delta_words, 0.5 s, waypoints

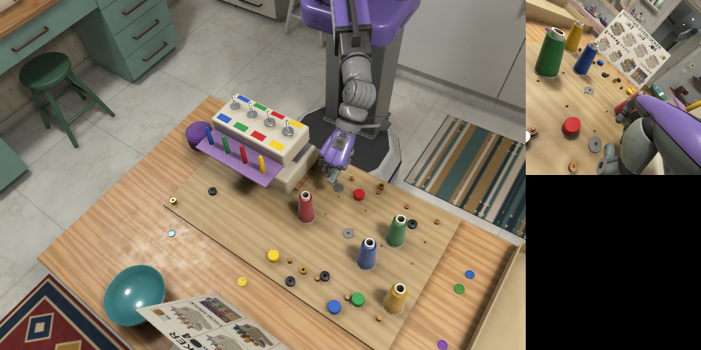R 100 965 663, -3 100 -5, -55 -6 -83, 20, tips 17 21 105, 17 75 105, 6 36 87, -8 31 78, -18 33 70. Base. Camera 1037, -9 81 58, 99 11 0

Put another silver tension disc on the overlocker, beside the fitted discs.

R right 1 down 66 cw 1 close 1t500502499i500499500m500500500r500501499l500500500 B500500500
